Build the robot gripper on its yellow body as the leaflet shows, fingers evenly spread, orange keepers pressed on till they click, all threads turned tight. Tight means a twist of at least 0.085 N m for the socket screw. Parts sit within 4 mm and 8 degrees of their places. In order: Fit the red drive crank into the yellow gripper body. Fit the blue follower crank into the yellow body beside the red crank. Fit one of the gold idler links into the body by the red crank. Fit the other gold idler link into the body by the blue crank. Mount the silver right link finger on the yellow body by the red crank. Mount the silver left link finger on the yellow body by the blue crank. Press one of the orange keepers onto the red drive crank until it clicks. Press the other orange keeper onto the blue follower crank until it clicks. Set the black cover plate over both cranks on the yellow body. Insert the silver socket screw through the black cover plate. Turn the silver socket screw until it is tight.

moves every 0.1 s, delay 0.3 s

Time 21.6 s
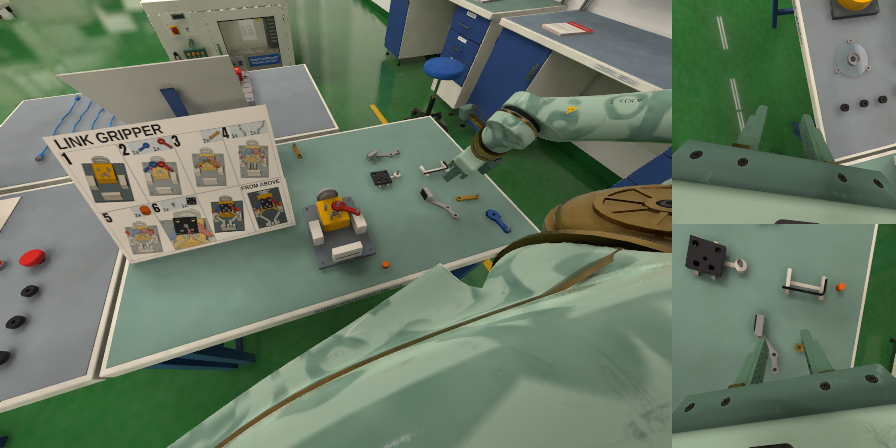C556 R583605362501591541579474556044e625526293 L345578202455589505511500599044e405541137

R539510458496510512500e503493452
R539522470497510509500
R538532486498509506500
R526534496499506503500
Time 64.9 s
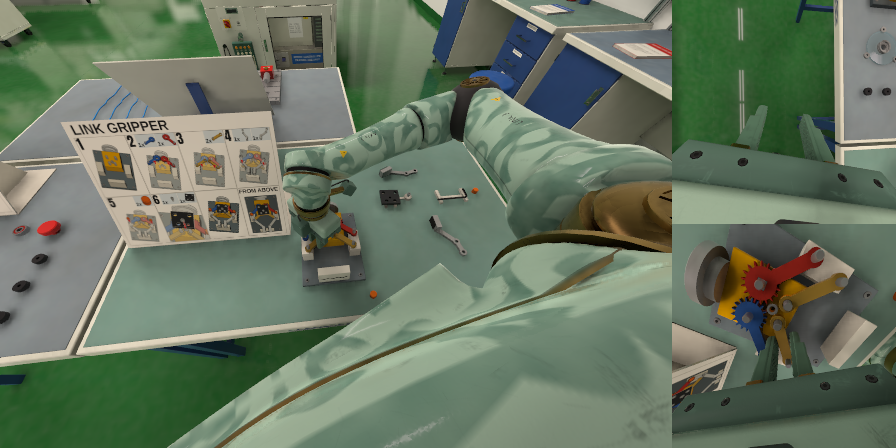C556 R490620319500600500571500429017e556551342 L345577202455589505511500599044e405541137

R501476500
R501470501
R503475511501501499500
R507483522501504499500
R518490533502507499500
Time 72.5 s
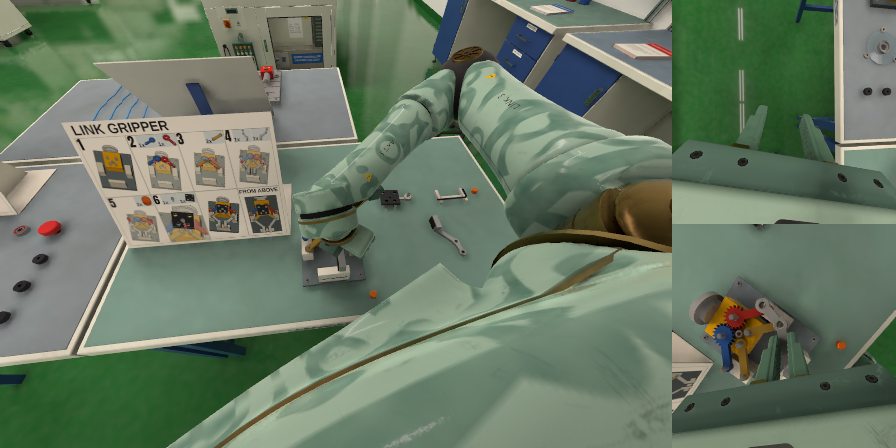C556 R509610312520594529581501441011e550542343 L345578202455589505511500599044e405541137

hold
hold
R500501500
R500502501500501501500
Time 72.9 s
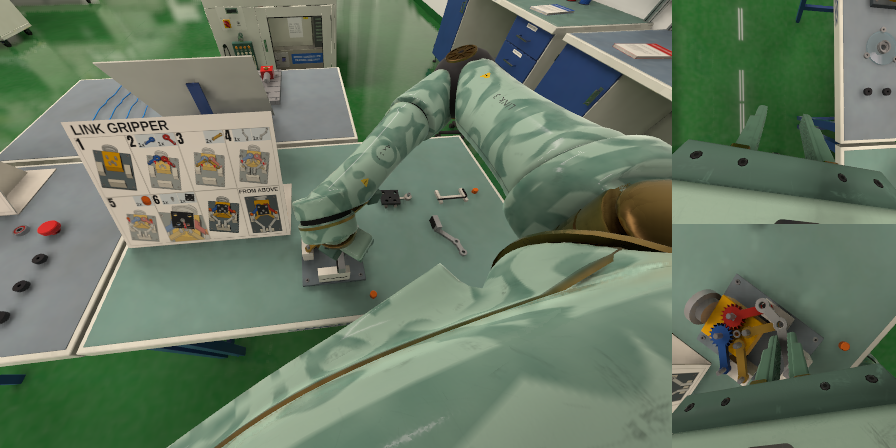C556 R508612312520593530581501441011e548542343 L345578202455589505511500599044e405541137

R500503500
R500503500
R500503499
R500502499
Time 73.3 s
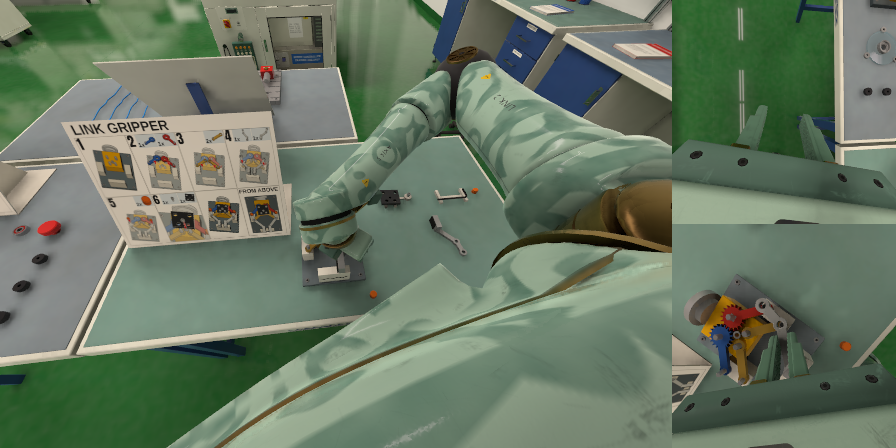C556 R508613313520594529580502441011e549542343 L345578202455589505511500599044e405541137

R500502499
R501503500
R501504500
R500504500
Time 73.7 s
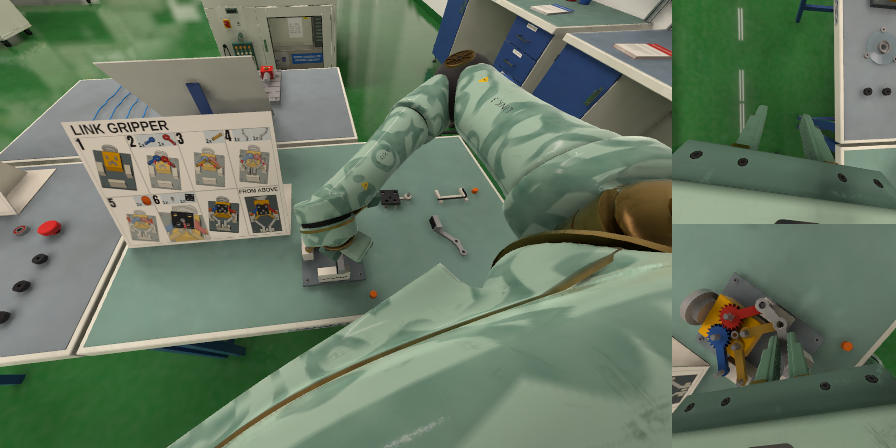C556 R508614313520593529580502441011e549543343 L345578202455589505511500599044e405541137

R500505500
R500504500
R500502500
hold
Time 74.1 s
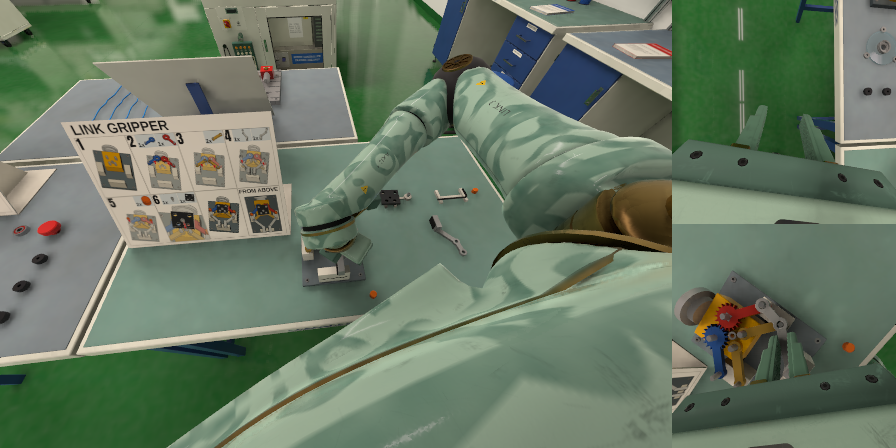C556 R508616313520594529581502441011e549544343 L345578202455589505511500599044e405541137

hold
R500501500500500500510
R500501500500500500505
hold
hold
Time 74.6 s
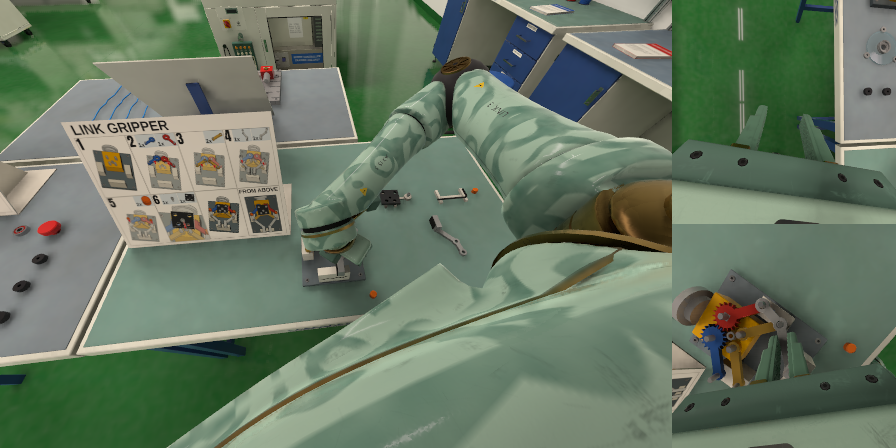C556 R508617313520594529581502441016e548545343 L345578202455589505511500599044e405541137

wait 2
R501495499
R501489499
R500482500
R501477502500501500500
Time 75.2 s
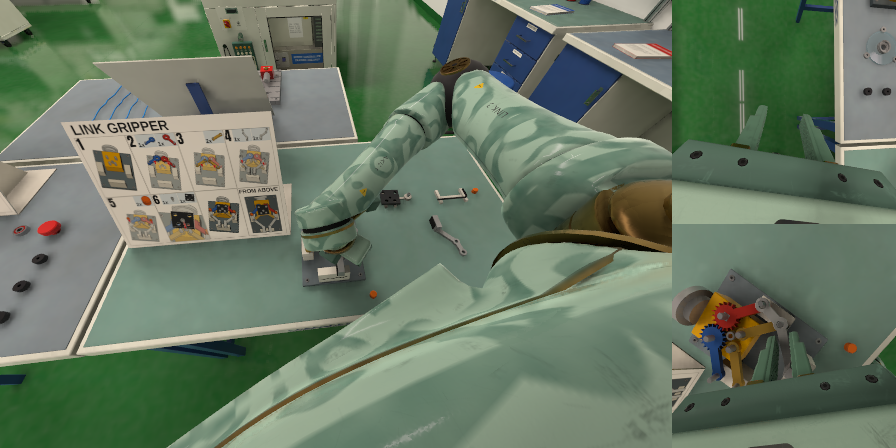C556 R508617313520594529581502441016e548545343 L345578202455589505511500599044e405541137

R504479511500505501500
R508484523499510503500
R518489536499516507500
R528494545500522511528
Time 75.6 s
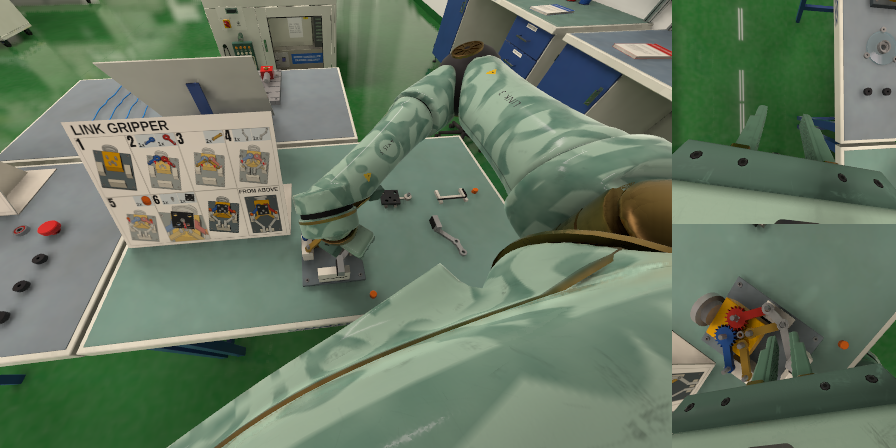C556 R509609313520594529580502440016e550541343 L345578202455589505511500599044e405541137

R533497547502524513500
R537498546504525514500
R540499542506525513500
R545499538507526511500
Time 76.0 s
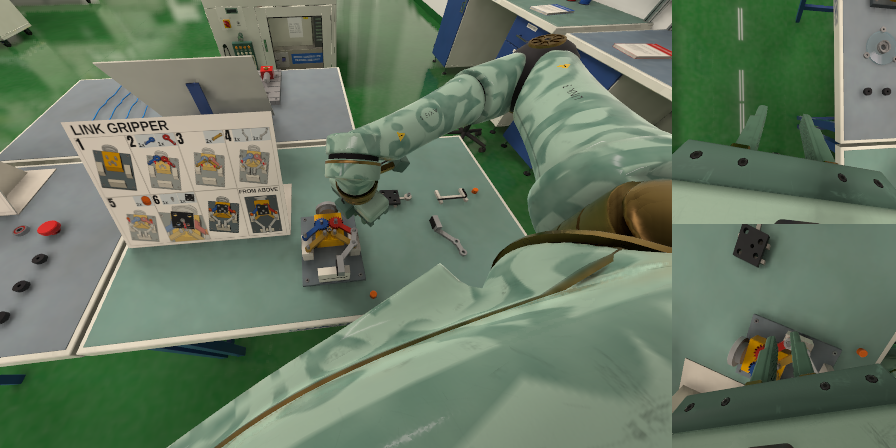C556 R518605330515596523559510420034e572538341 L345578202455589505511500599044e405541137

R550500530506527508500
R553500521502528504500
R550500509497526500500
R545501499493524497500
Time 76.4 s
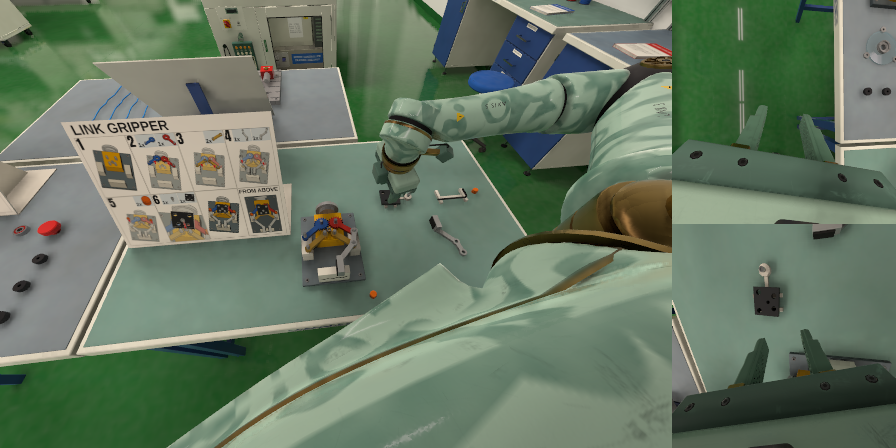C556 R537604348507596527522525406044e600539327 L345578202455589505511500599044e405541137

R539501492491522495500
R534502487489520494500
R530504483488519494500
R527506480488518493500
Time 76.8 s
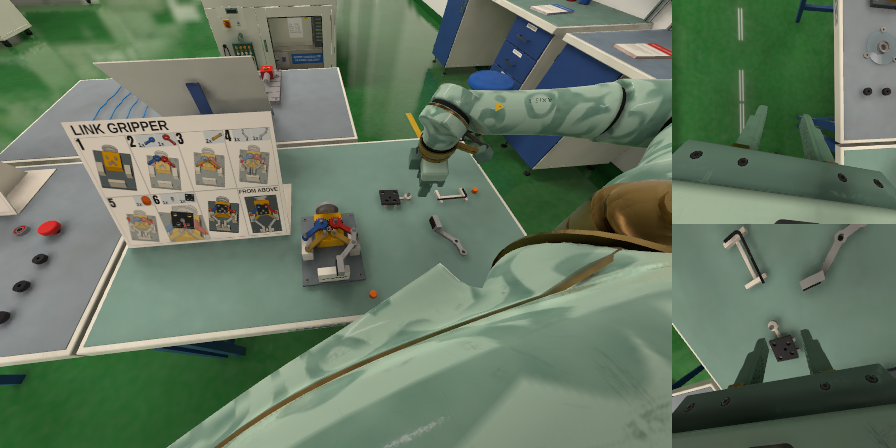C556 R558605350516597517484520403044e613538314 L345578202455589505511500599044e405541137

R524508477488518492500
R522512476488518492500
R518520472489519492500
R514527471491519492500
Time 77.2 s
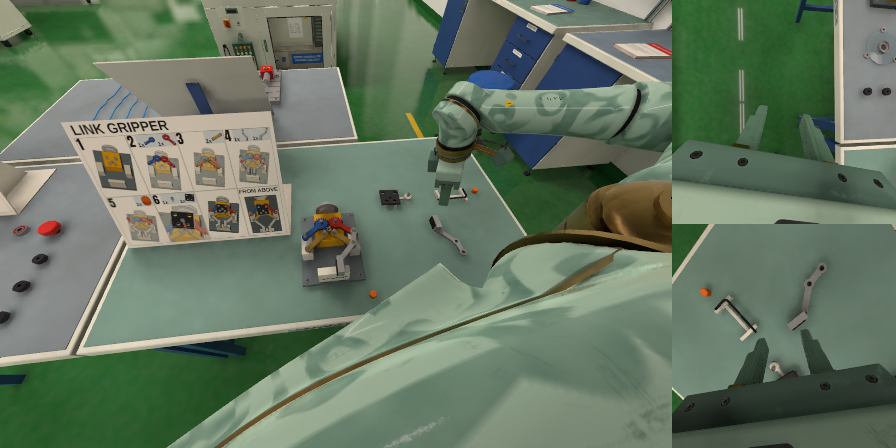C556 R571607343526596494458506409044e616538310 L345578202455589505511500599044e405541137

R507527475495515494500
R501522482498510496500
R498512491
hold
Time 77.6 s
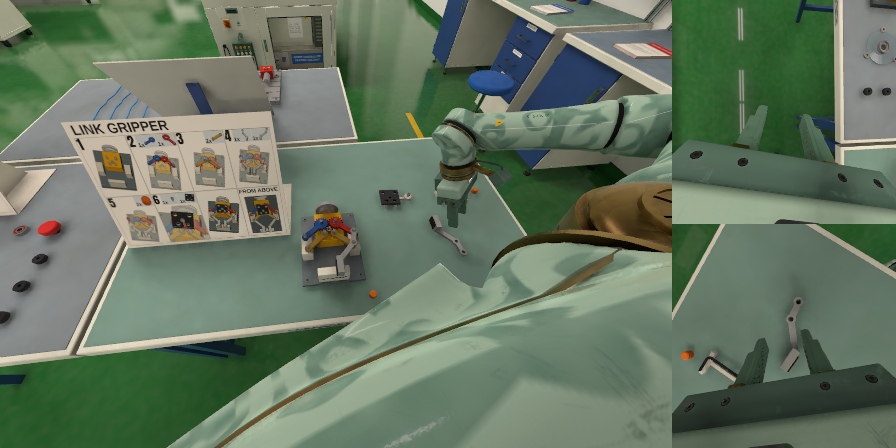C556 R578618330532590471433500426044e616539311 L345578202455589505511500599044e405541137

hold
hold
R500509501500500501480
R501518503500500502500
R501519502
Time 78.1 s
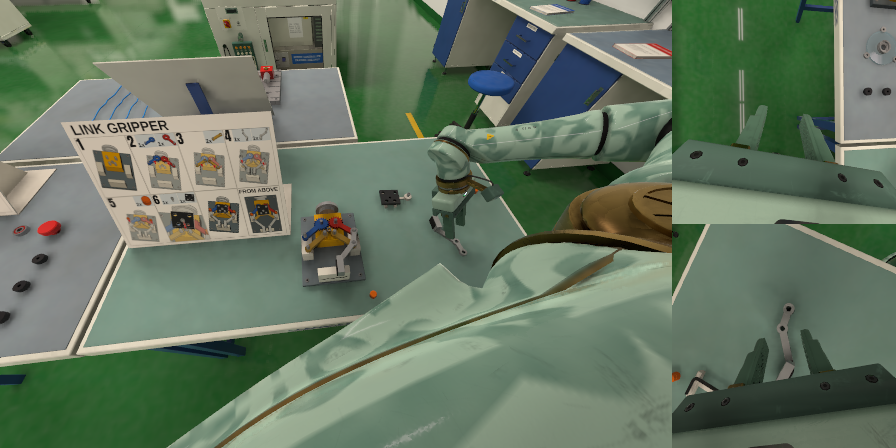C556 R578621327533589469430501428044e615540312 L345578202455589505511500599044e405541137

R500515500
R500510499
R500505500
hold
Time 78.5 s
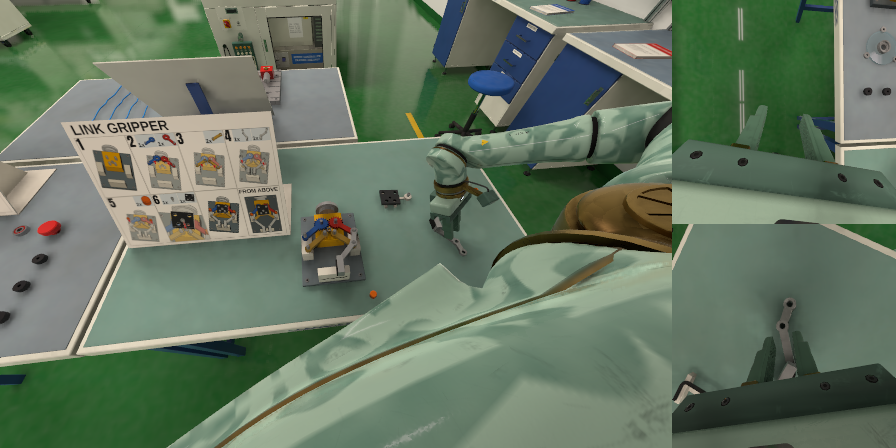C556 R578628328531590469430499428024e613542314 L345578202455589505511500599044e405541137

hold
R500500500500500500476
hold
hold
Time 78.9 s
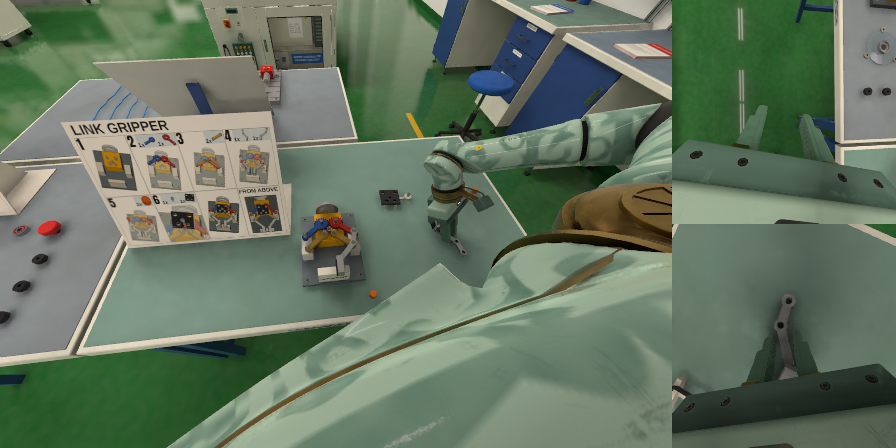C556 R578630328531590469430499428024e613542315 L345578202455589505511500599044e405541137

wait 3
R500494500
R500487500
R501479501
R502472503
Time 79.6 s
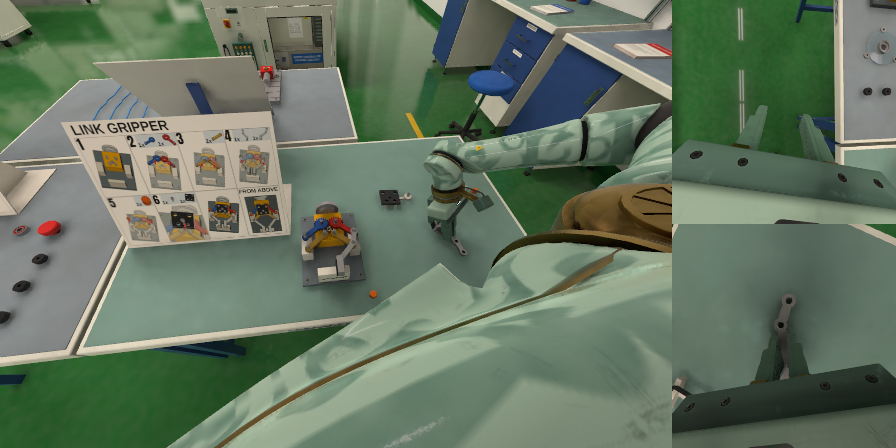C556 R578630328531590469430499428011e613542314 L345578202455589505511500599044e405541137

R503465507
R503462509
R501459502
R498460493
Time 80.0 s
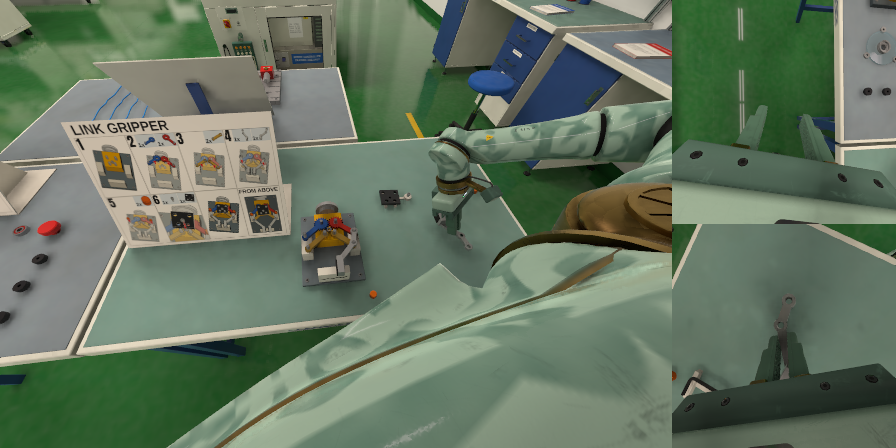C556 R578621329531590469430499428011e615540312 L345578202455589505511500599044e405541137

R497467492
R498477495
R500488498
hold
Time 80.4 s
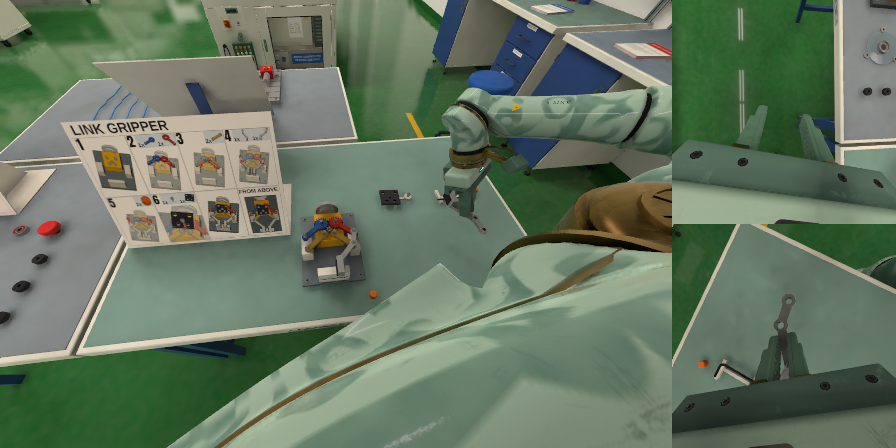C556 R578604330531590469430499428011e618537307 L345578202455589505511500599044e405541137

hold
hold
B500500499
B497501491
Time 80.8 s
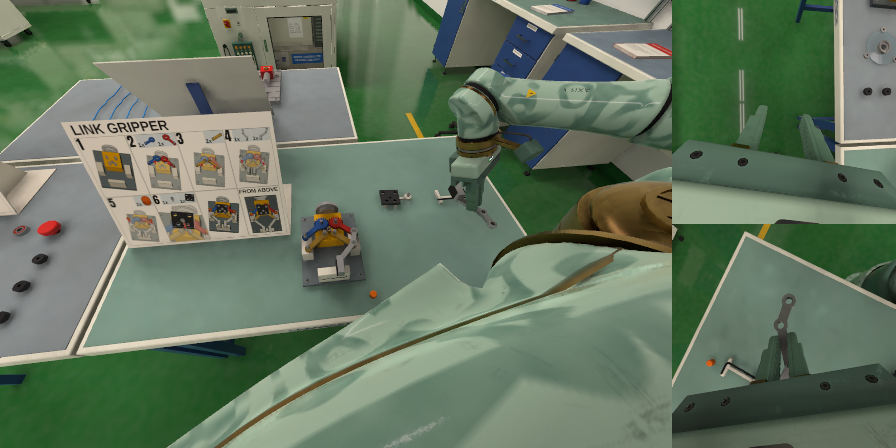C556 R578598328531590469430499428011e619536306 L345578202455589505511500599044e405541137

B493502477
B488504463
B484505450
R500499499 B481506440
B479507433
